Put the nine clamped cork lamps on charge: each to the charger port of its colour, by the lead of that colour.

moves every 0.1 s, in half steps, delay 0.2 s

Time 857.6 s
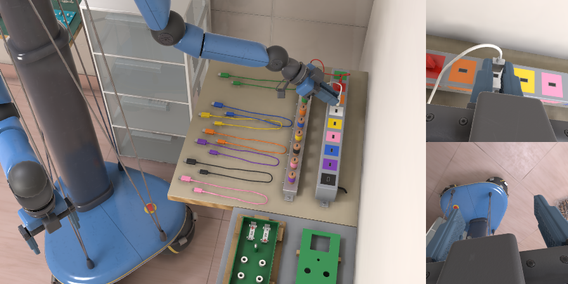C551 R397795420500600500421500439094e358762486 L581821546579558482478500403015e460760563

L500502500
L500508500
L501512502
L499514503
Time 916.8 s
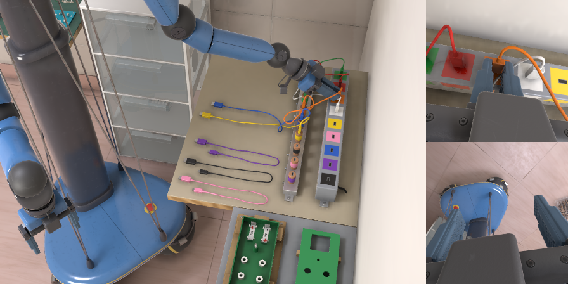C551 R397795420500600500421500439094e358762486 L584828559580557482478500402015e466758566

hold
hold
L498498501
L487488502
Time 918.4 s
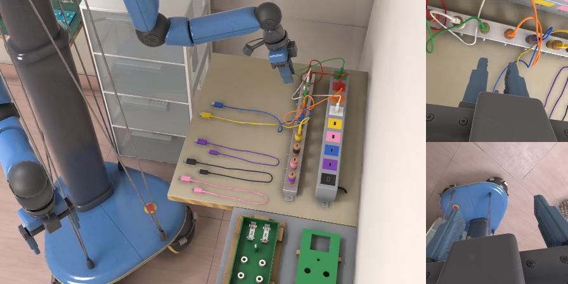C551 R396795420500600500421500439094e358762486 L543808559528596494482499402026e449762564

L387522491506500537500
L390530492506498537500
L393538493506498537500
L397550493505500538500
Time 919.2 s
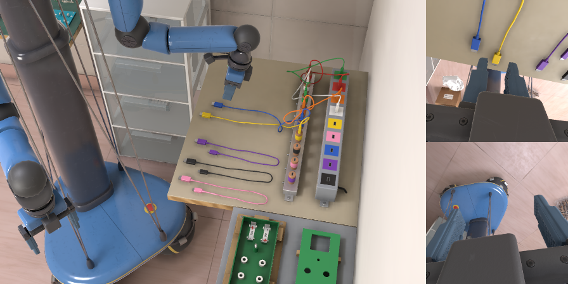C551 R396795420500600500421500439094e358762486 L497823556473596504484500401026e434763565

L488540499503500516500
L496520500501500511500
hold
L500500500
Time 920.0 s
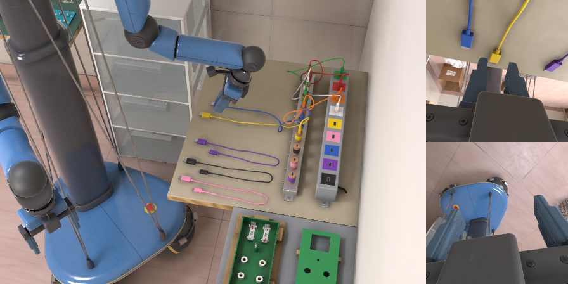C551 R396795420500600500421500439094e358762486 L492834556456590506485500401026e441763564

L461536505504514518500
L466536507502514519500
L476530505502508514500
L486524502
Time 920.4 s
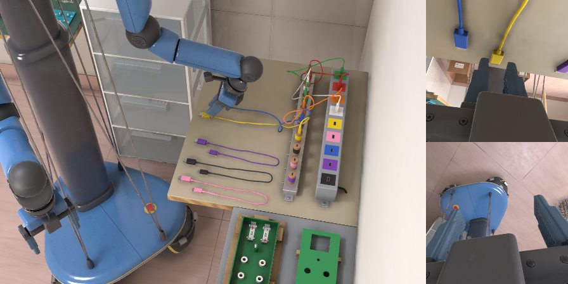C551 R396795420500600500421500439094e358762486 L485840557448585512477500403023e442763563

L494516501
hold
hold
L500498500500500500477
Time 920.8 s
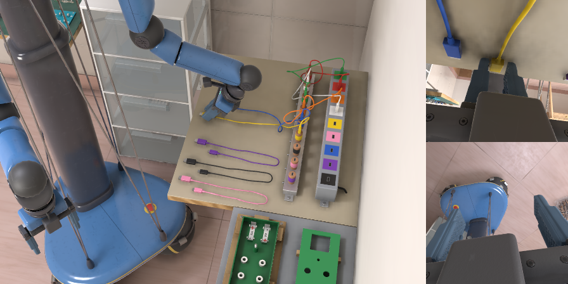C551 R397795420500600500421500439094e358762486 L482845557444582514475500403023e444763563

hold
hold
hold
hold
hold
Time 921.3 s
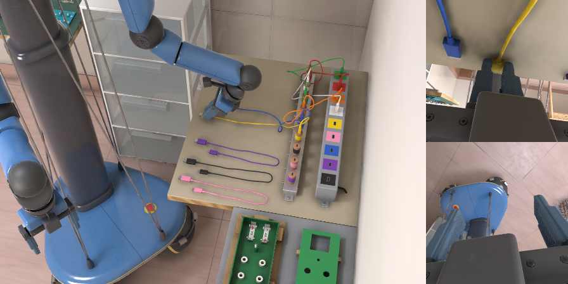C551 R397795420500600500421500439094e358762486 L483845557444582514475500403015e444763563

L501500502499500498500
L502486499498500492500
L504466498497500484500
L513448494493500477500
L525434488492500469500
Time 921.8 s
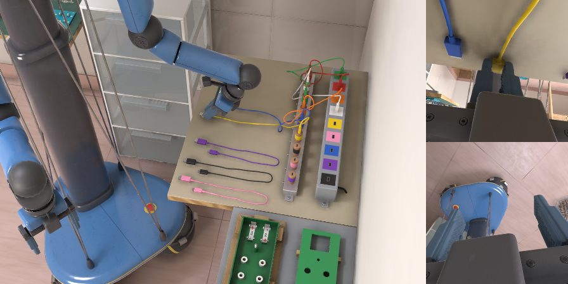C551 R397795420500600500421500439094e358762486 L483844557447583514475500403015e442763563

L545428479492500464500
L564428467490500460500
L577436457490498460500
L585446451491498462500
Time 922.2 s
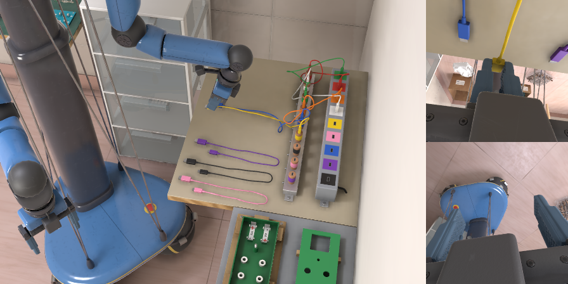C551 R396795420500600500421500439094e358762486 L489830555467594509475501403015e431763566

L591454450490500465500
L593460449490500465500
L595466448490500465500
L596472450491500467500
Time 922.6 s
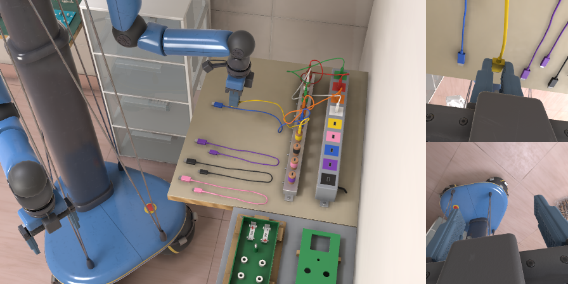C551 R396795420500600500421500439094e358762486 L504819546492600503476501403015e433763565

L599478453493500466500
L604482457492500464500
L606490463489500463500
L610494470489500463500
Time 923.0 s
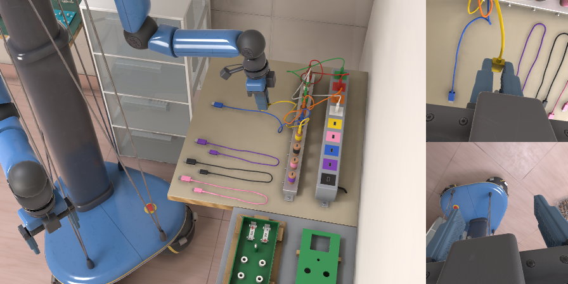C551 R396795420500600500421500439094e358762486 L528811534521598496476501403015e442763563

L609502483490498460500
L609508492489498459500
L607518507490500456500
L602530518489500454500
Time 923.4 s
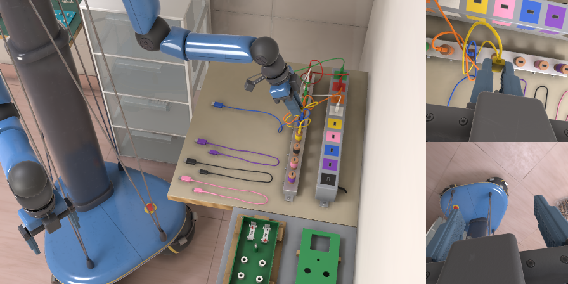C551 R397795420500600500421500439094e358762486 L552810527547588489477500403015e450762560

L581538526488500455500
L554542530490500460500
L529540524494498474500
L513536514498498487500
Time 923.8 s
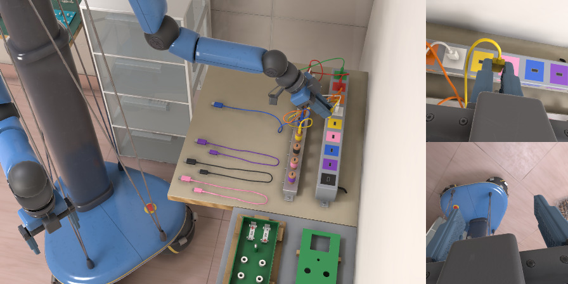C551 R396795420500600500421500439094e358762486 L572815529570570484477500403015e456761559

L503522507
hold
hold
L498502501
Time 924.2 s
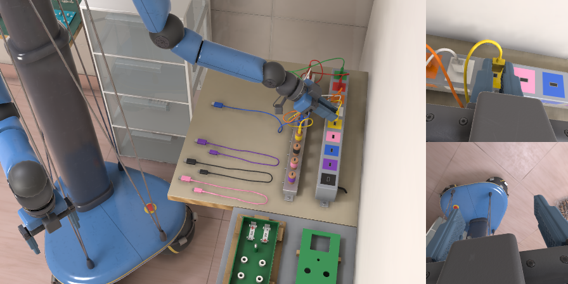C551 R397795420500600500421500439094e358762486 L578823533580557482478500402015e459760560

hold
L500504500
L501510502
L501514502
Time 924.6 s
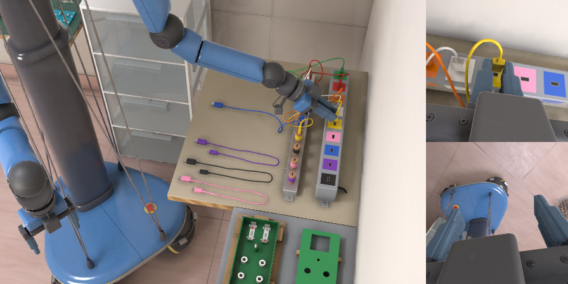C551 R396795420500600500421500439094e358762486 L578823533580557482478500402015e459760560

L500512500
L500512500
L500516500
L500518500
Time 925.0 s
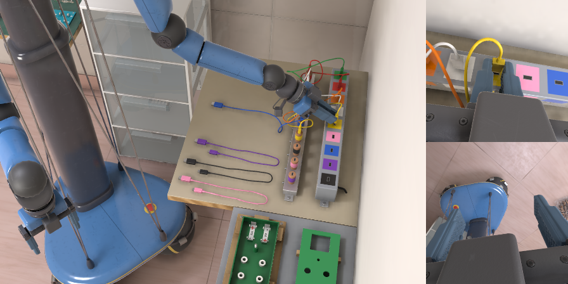C551 R397795420500600500421500439094e358762486 L579826533580557482478500402015e460760559

L500516500
hold
hold
L500522500
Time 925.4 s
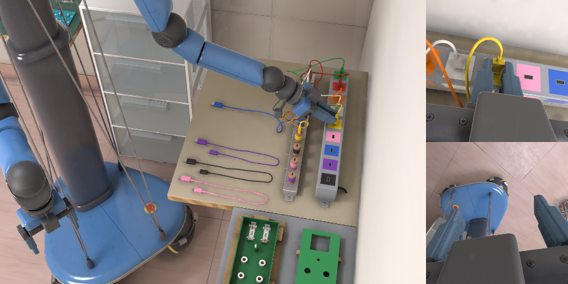C551 R396795420501600500421500439094e358762486 L578827533581556482478500402015e461759559

L500528500
L498534501
L498540501
L498540501
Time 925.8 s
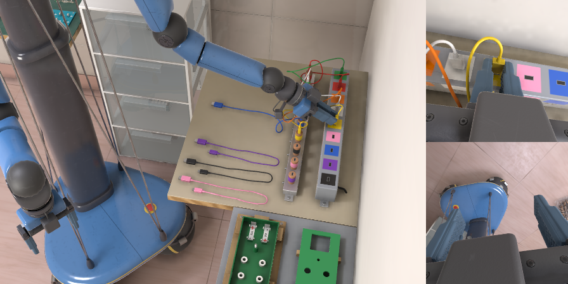C551 R396795420501600500421500439094e358762486 L579827533582554482478500402015e462759559

L498532501
L498516501
L498502501
L498498501
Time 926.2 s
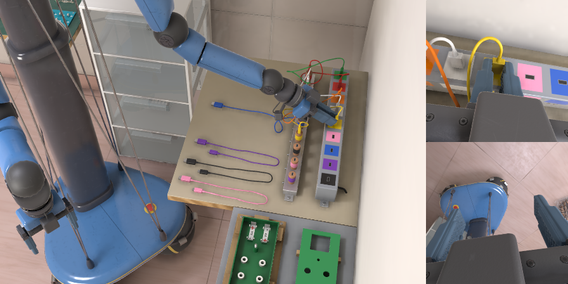C551 R396795420501600500421500439094e358762486 L579828533582554482478500402015e463759559

hold
hold
hold
L500498500501500502511
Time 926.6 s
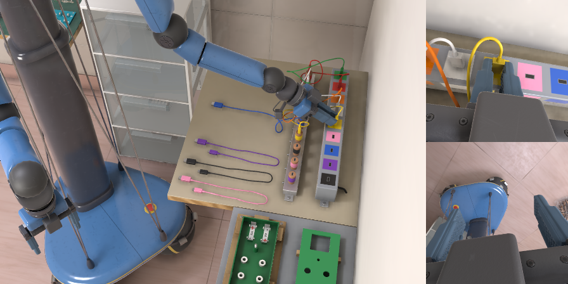C551 R397795420500600500421500439094e358762486 L579828533580557482478500402015e461759559

hold
hold
hold
hold
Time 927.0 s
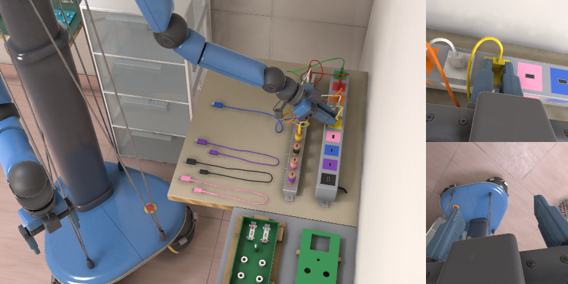C551 R397795420500600500421500439094e358762486 L579828533580557482478500402015e461759559

L498500501
L496498502
L486490504
L476478505
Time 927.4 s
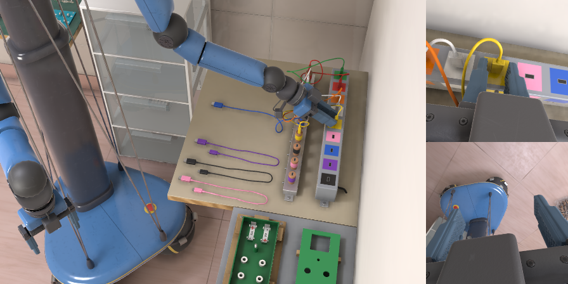C551 R396795420500600500421500439094e358762486 L579828533580557482478500402026e461759559

L467466509503500512500
L461458512507502528500
L452452516510502540500
L443452520512502545500
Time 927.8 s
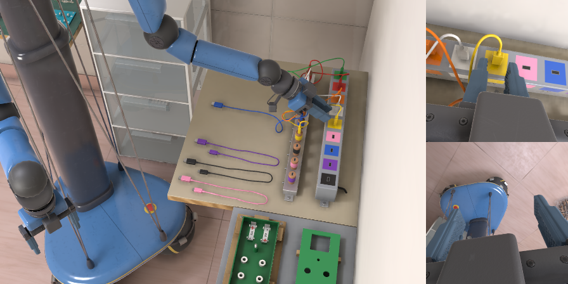C551 R397795420500600500421500439094e358762486 L573822535576563483478501403026e454761560

L431454528513502547500
L420462536514502549500
L409472541513502547500
L403482544512502545500
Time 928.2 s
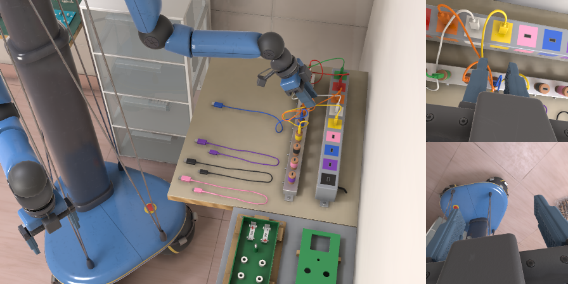C551 R397795420500600500421500439094e358762486 L559812540551585489476502403026e451762562

L402494544512502543500
L402504546511500541500
L402516544510500540500
L405524543509502538500
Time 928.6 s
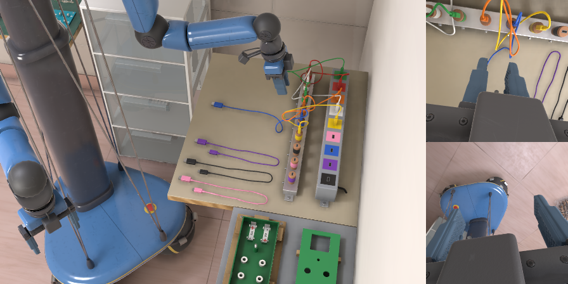C551 R396795420500600500421500439094e358762486 L541808548525597495474502404026e448762563

L408534544509502538500
L411542542512502539500
L417554539512502539500
L427562532511502537500
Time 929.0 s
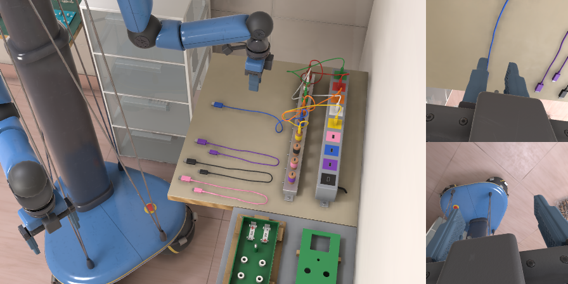C551 R396795420500600500421500439094e358762486 L518815558493600503472501404026e443763564

L446564526510502535500
L466558516507500530500
L482546509506500522500
L493534503505502515500
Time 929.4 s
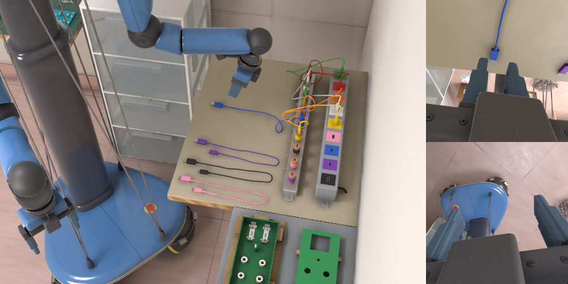C551 R396795420500600500421500439094e358762486 L504828565467594510471500404026e443763564

L498518501
hold
hold
hold
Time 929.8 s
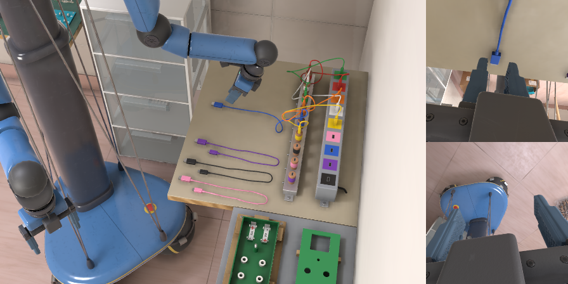C551 R397795420500600500421500439094e358762486 L502834565458590513470500405026e449762563

hold
L483516506502500508497
L466532512504500514497
L462538514507500519500
